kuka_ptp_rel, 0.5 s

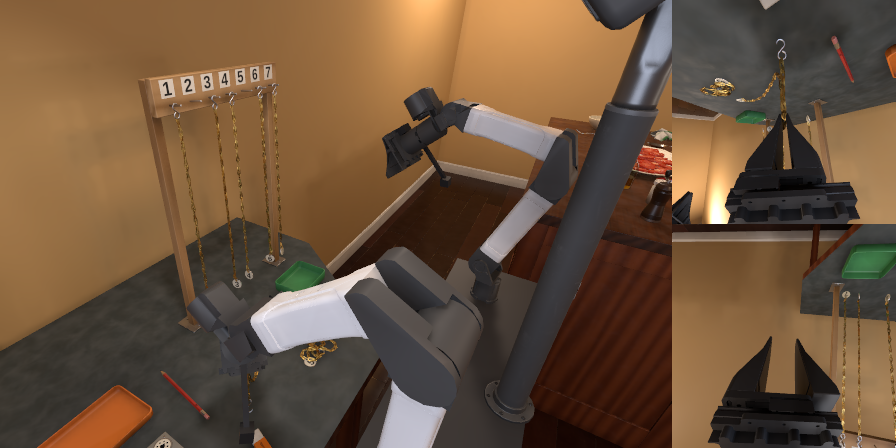R joints -9 -20 102 49 93 -2, 373 -360 1106, 73 -17 -66, 17 98 -7, 32. L joints 2 -3 132 16 62 -32, 401 229 906, 50 -48 -72, 69 73 0, 6. Camera 30 572 1497, 42 -76 -50, -86 -50 4

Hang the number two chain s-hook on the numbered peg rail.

L: PTP_REL {A1 7.52, A2 1.95, A3 8.56, A4 -5.89, A5 4.36, A6 0.25}
L: GRIP(0.0)
